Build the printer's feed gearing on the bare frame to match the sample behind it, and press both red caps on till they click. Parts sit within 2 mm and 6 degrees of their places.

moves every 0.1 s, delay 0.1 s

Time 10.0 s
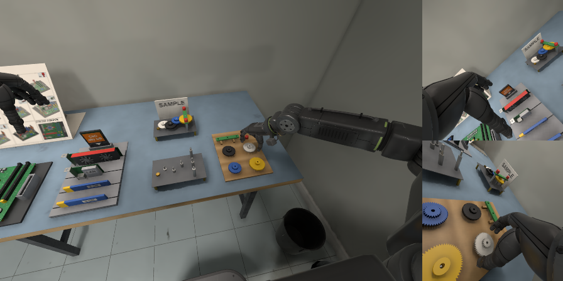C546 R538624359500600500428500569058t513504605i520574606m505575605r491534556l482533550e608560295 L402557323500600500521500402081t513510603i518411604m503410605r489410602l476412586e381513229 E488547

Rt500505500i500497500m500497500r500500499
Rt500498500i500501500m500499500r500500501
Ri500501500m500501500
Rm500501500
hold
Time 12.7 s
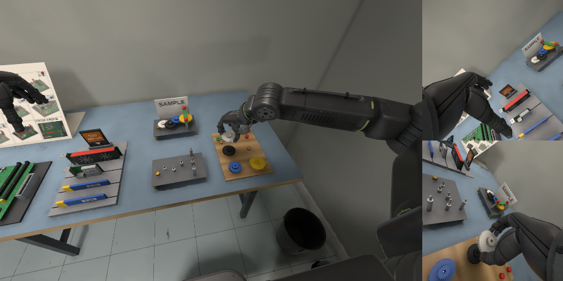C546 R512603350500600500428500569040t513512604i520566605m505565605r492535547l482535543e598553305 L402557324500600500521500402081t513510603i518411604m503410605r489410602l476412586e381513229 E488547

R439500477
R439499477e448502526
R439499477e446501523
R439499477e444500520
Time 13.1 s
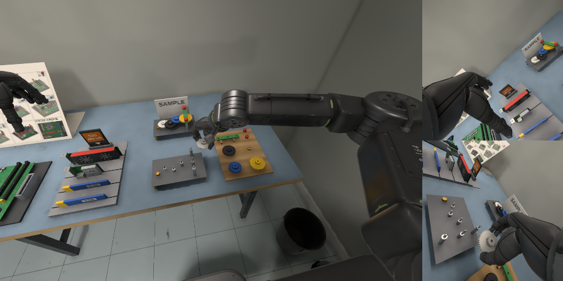C546 R491603343500600500428500569040t513512604i520566605m505565605r491535547l482535543e583555315 L402557323500600500521500402081t513510603i518411604m503410605r489410602l476412586e381513229 E488547

R439501476e441503516
R442508477e442506512
R447515479
R463526485
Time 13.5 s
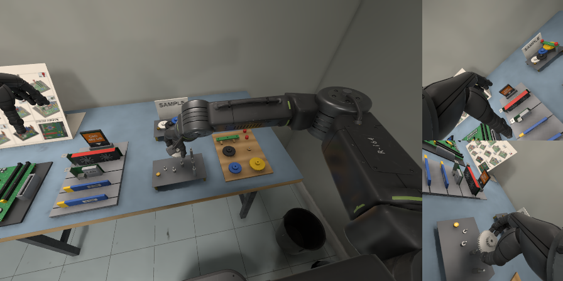C546 R470604335501600500428501569040t513512604i520566605m505565605r491535547l482535543e563556321 L402558323500600500521500402081t513510603i518411604m503410605r489410602l476412586e381513229 E488547

R479530491
R493527496
R499520498
R501510499
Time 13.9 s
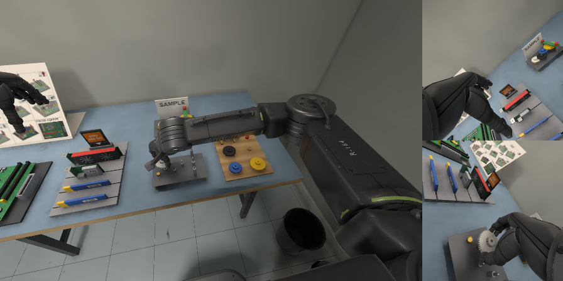C546 R460613331501600500428501569040t513512604i520566605m505565605r491535547l482535543e552561322 L402557323500600500521500402081t513510603i518411604m503410605r489410602l476412586e382513229 E488547

hold
hold
hold
hold
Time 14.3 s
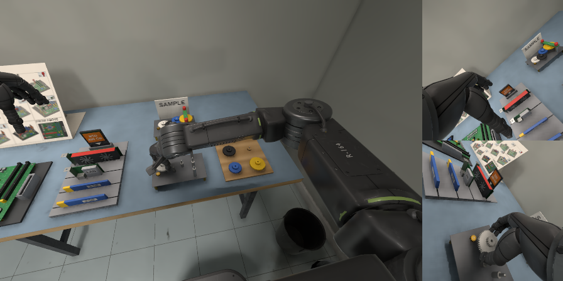C546 R459616331500600500428500569040t513512604i520566605m505565605r491535547l482535543e552563322 L402557323500600500521500402081t513510603i518411604m503410605r489410602l476412586e381513229 E488547

hold
hold
R502499500
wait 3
Rr500501500l501499501
hold
hold
Rl501499501
hold
Rl501499501
hold
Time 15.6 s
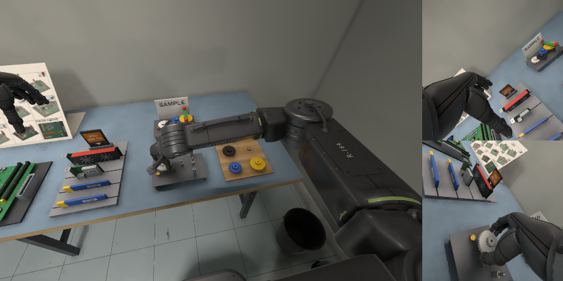C546 R460616331500600500428500569040t513512604i520566605m505565605r491536547l483533544e552563322 L402557323500600500521500402081t513510603i518411604m503410605r489410602l476412586e381513229 E488547

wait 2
R502500500
R502501500
R502503501
R501505500
R501506500
R501506499
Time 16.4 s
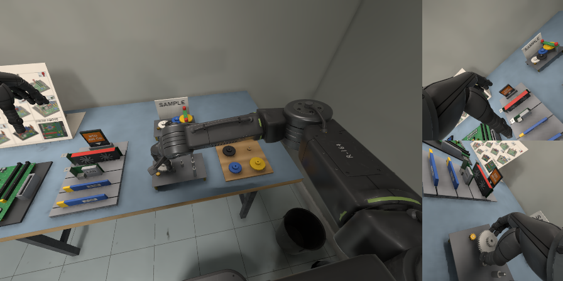C546 R460617332500600500428500569040t513512604i520566605m505565605r491536547l483533544e552564321 L402557323500600500521500402081t513510603i518411604m503410605r489410602l476412586e381513229 E488547

R501506499
R501506499
R501506499
R501505499
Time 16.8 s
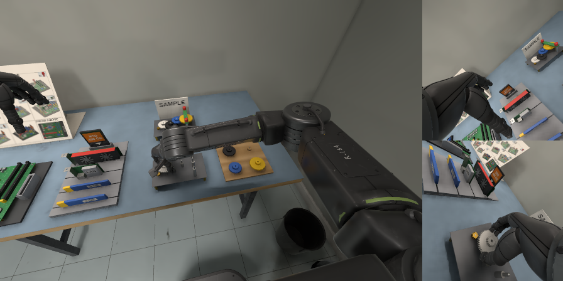C546 R460619332500600500428500569040t513512604i520566605m505565605r491536547l483533544e552565321 L402557323500600500521500402081t513510603i518411604m503410605r489410602l476412586e381513229 E488547

R501505499
R501505499
R502505499
hold
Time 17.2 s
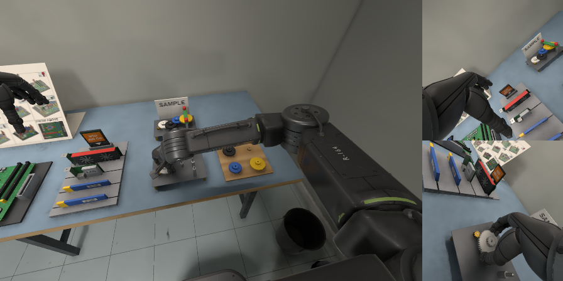C546 R460621332500600500428500569040t513512604i520566605m505565605r491536547l483533544e552566321 L402557323500600500521500402081t513510603i518411604m503410605r489410602l476412586e381513229 E488547

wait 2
R501500499t500506499i500496499m500496499l500500501
R501499499t500499500i500499500m500499500l500500501e498496501
R501498499i500501500m500501500l501500500
R502496499t500499500i500502500m500502500l500500499
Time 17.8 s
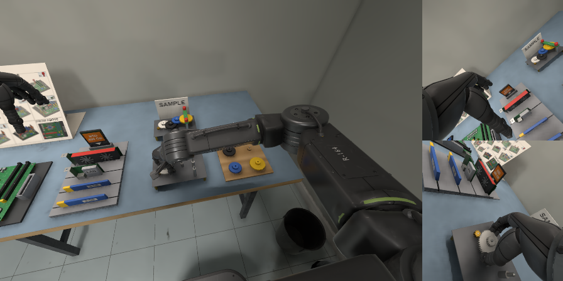C546 R460622332500600500428500569041t513511604i520566605m505566605r491536547l482533545e552567321 L402557323500600500521500402081t513510603i518411604m503410605r489410602l476412586e381513229 E488547

R502491499t500499500i500503500m500502500
R502483499t500497500i500503500m500503500
R501472500t500494500i500506500m500507500r500499503l500500502
R504462501500501500500m500506500l501500503
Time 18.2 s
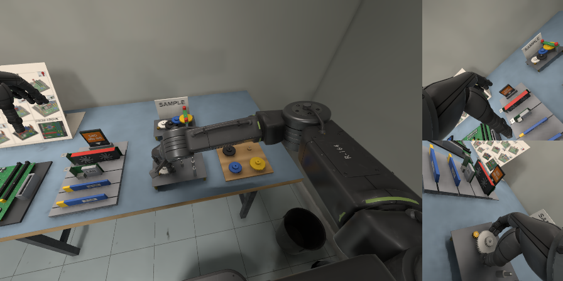C546 R460619331500600500428500569046t513510604i520569605m505568605r491536547l482533544e552564321 L402557323500600500521500402081t513510603i518411604m503410605r489410602l476412586e381513229 E488547

R515458506500503500500r500498506
R530461510500505500500r500500503l500500504
R544474516500508500500r500500503l500500503e538482497
R554486520500510500500r500500502
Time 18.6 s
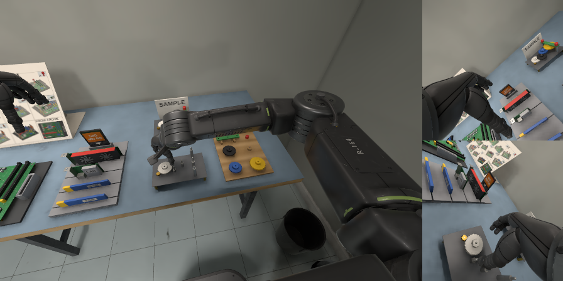C546 R464606333500600500430500571056t513505604i520574605m505574605r491534552l482533547e557558322 L402557323500600500521500402081t513510603i518411604m503410605r489410602l476412586e382513229 E488547

R559496523499511500500l500500501
R560499524499511500500r500500501
R560500524500511499500r500500501
R560500523500512499500e544498482
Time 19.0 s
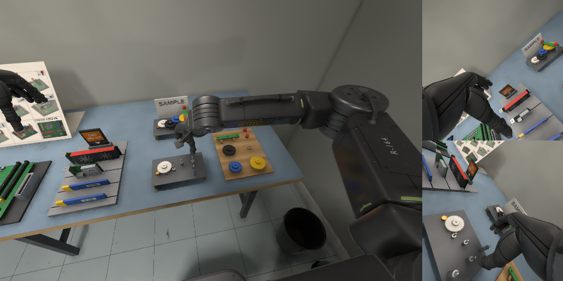C546 R482602341499600500439500579057t513504604i520574605m505574605r492535554l482533549e573554319 L402556323500600500521500402081t513510603i518411604m503410605r489410602l476412586e381513229 E488547

R560501523500512499500e543496480
R559503523500512500500r500499501e539497479
R556512521500511500500
R550521519500511500500
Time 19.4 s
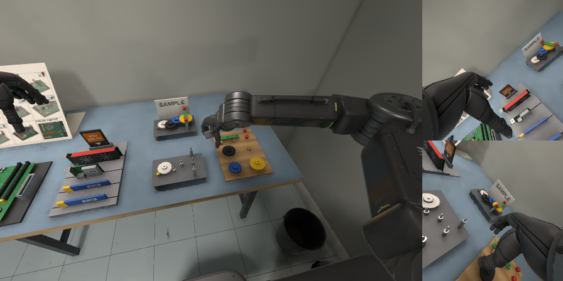C546 R502604349500600500450500587057t513504604i520574605m505574605r492534555l482533550e588555312 L402557323500600500521500402081t513510603i518411604m503410605r489410602l476412586e381513229 E488547

R537531514
R523534509500504499500
R511529504
R505520500
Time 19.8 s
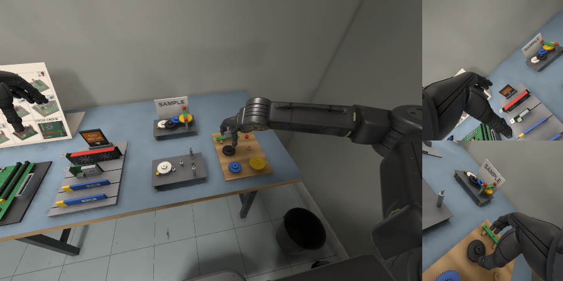C546 R516612355500600500459500591057t513504604i520574605m505574605r492534555l482533550e596558307 L402556323500600500521500402081t513510603i518411604m503410605r489410602l476412586e381513229 E488547

R502510499
hold
hold
hold
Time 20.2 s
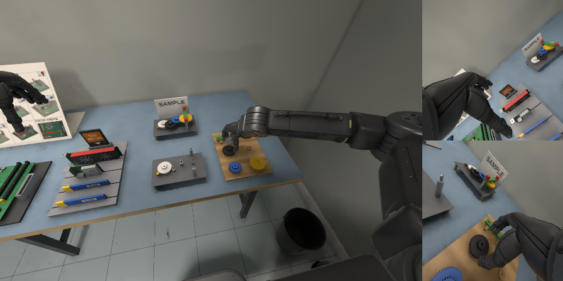C546 R517617355500600500459500591057t513504604i520574605m505574605r492534555l482533550e597560306 L402557323500600500521500402081t513510603i518411604m503410605r489410602l476412586e381513229 E488547

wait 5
R499500499
hold
hold
hold
R500505498
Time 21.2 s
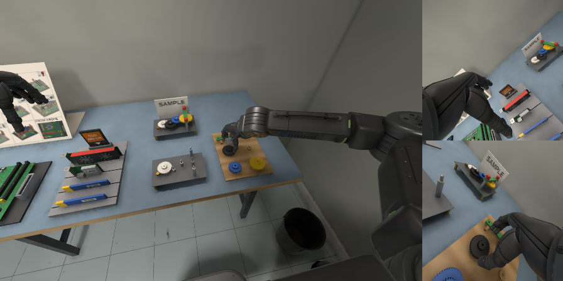C546 R517617355500600500459500591057t513504604i520574605m505574605r492534555l482533550e596560306 L402557323500600500521500402081t513510603i518411604m503410605r489410602l476412586e381513229 E488547

R499512498
R499518498
R499520499e495508502
R499517498e496505502
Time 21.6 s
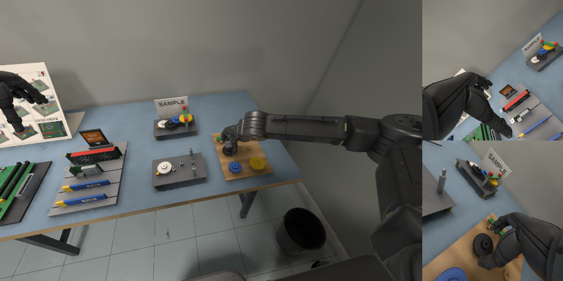C546 R516622355500600500459501591057t513504604i520574605m505574605r492534555l482533550e596562307 L402556323500600500521500402081t513510603i518411604m503410605r489410602l476412586e381513229 E488547

R500513499
hold
hold
hold
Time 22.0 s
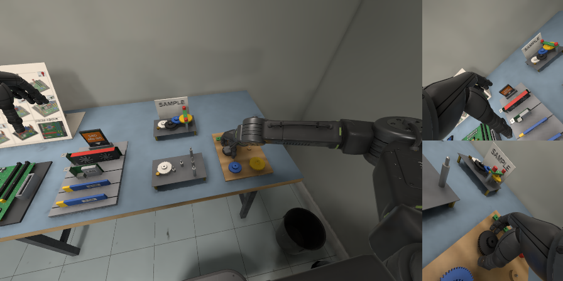C546 R516626355500600500459500591057t513504604i520574605m505574605r492534555l482533550e595564307 L402557323500600500521500402081t513510603i518411604m503410605r489410602l476412586e381513229 E488547

hold
Rt500507500i500493500m500494500
Rt500512500i500487500m500489500
Rt500513500i500487500m500488500
Rt500501500i500499500m500497500
Rt500505500i499500500m500499499r500500499
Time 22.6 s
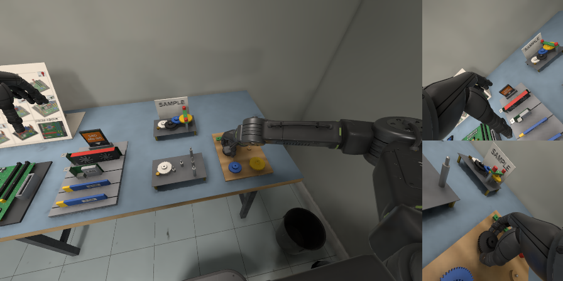C546 R516626355500600500459500591043t513510605i521566605m505567606r492534555l482533550e595564307 L402557323500600500521500402081t513510603i518411604m503410605r489410602l476412586e381513229 E488547

Rt501511499i499497500m500497499r500500497l501501498
Rt501514498i499495499m500495498
Rt501512498
R500497499t500513498i499492499m500492498r500500498l500500498
R500491499r500500498
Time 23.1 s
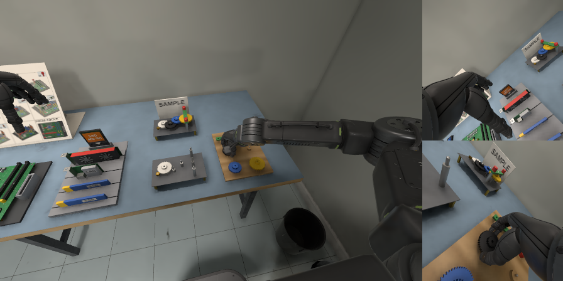C546 R516626355500600500459500591043t513512604i520567605m505568605r492534553l482534548e595564307 L402557323500600500521500402081t513510603i518411604m503410605r489410602l476412586e381513229 E488547

R500480498500501500500r500500498l500500498
R499468498500502500500
R493457495500503500500r500500498l501501498
R483450490500505500500
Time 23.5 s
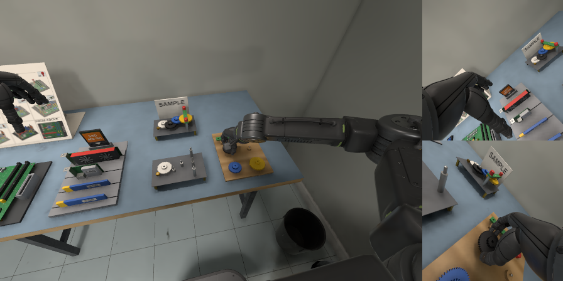C546 R516621355500600500460500592042t513512604i520566605m505568605r492534551l482534546e596562307 L402557323500600500521500402081t513510603i518411604m503410605r489410602l476412586e381513229 E488547

R469453483500507500500e478478517
R456463476500507500500r500501498l500500499e464474524
R446477471500507500500e450468528 Le500499500
R442489469500507500500e440464527
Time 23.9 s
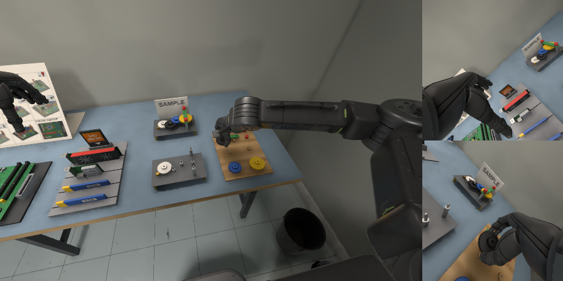C546 R507605350500600500466500594042t513512604i520566605m505567605r492534549l482534544e590555311 L402557323500600500521500402081t513510603i518411604m503410605r489410602l476412586e381513229 E488547

R440495468500508500500e431462524
R440498467500508500500e424458517
R441501467500508500500e421461510
R443507468500507500500e418464501
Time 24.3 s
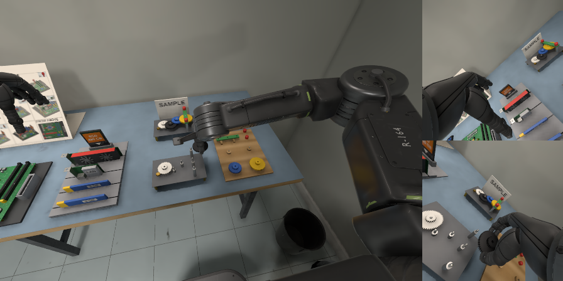C546 R487603340500600500475500597042t513512604i520566605m505567605r492534548l482534543e568543320 L402557323500600500521500402081t513510603i518411604m503410605r489410602l476412586e381513229 E488547

R451514473500506500500e425471495
R466524481e444489495
R482526489e467504498
R494522495
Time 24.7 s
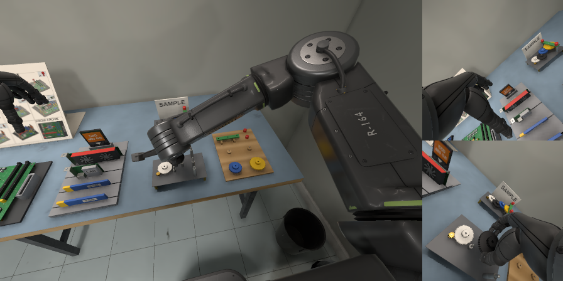C546 R470607331501600500482500598042t513512604i520566605m505567605r492534548l482534543e543532319 L402557323500600500521500402081t513510603i518411604m503410605r489410602l476412586e382513229 E488547

R499514498
hold
hold
hold
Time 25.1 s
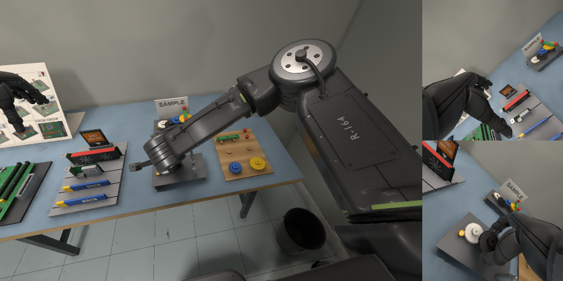C546 R468614329500600500482500598042t513512604i520566605m505567605r492534548l482534543e539535319 L402557323500600500521500402081t513510603i518411604m503410605r489410602l476412586e381513229 E488547

hold
hold
hold
R502499499
R502499499
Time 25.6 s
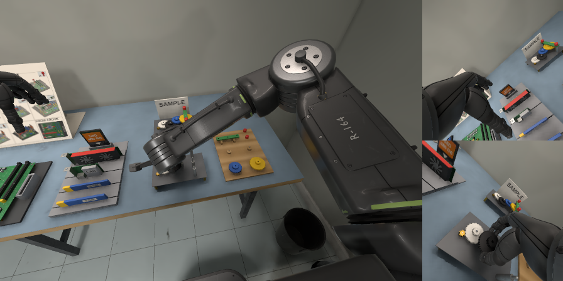C546 R468614329500600500482500598042t513512604i520566605m505567605r492534548l482534543e539535320 L402557323500600500521500402081t513510603i518411604m503410605r489410602l476412586e382513229 E488547

hold
R502500500
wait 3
Ri500493499m500493499r500501499l501499501
hold
hold
